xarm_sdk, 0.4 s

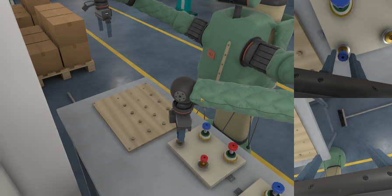R 645 -367 1091, 0 0 -100, 0 -100 0, 110. L 652 315 889, -1 0 -100, 48 88 0, 32. Camera 1048 765 1497, -40 -70 -59, -86 52 -3
right.set_servo_cartesian([645.0, -367.4, 1090.9, -179.9, 0.0, -0.1])
right.set_gripper_position(850)
left.set_servo_cartesian([651.6, 315.4, 889.3, -179.9, -0.3, 151.1])
left.set_gripper_position(250)

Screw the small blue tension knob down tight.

right.set_servo_cartesian([644.9, -367.4, 1090.9, -179.9, 0.0, 0.0])
left.set_servo_cartesian([651.8, 315.4, 956.9, -180.1, -0.2, 151.1])
left.set_gripper_position(587)
